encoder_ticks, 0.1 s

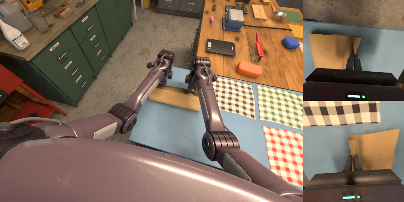R joints 36 -9 -13 60 6 -96 -80, 612 -86 903, 0 0 -100, -100 1 0, 8. L joints 36 -9 -14 58 9 -96 -84, 614 79 903, 0 -1 -100, 100 -1 0, 2. Torso joints 822. Base. Camera 123 18 1518, 50 14 -86, 27 -96 0
2455,1950,1897,2728,2114,953,1141,8,2463,1940,1892,2713,2155,959,1097,2,822,0,0,2048

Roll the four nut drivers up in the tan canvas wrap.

2440,1954,1893,2752,2115,943,1143,4,2447,1944,1886,2739,2157,948,1100,0,822,0,0,2048
